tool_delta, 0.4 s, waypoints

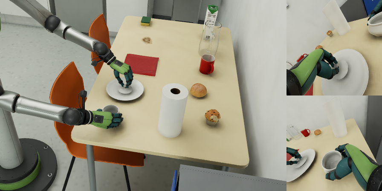R -97 979 1036, 24 56 79, 96 1 -29, 79, tips 15 0 125, 21 93 125, 4 96 125, -12 91 121, -27 93 108. L -41 981 1264, 24 96 -12, -86 27 43, 12, tips 15 -33 124, 21 -63 126, 4 -57 125, -12 -54 122, -28 -56 109. Camera 1024, 4 64 77, 100 -6 0

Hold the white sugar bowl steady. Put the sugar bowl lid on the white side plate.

R500500500500500500507t500496500i500504500m500504500r500504500l500502499 L500500501500500500506t500504500i500497500m500496500r500497500l500497500
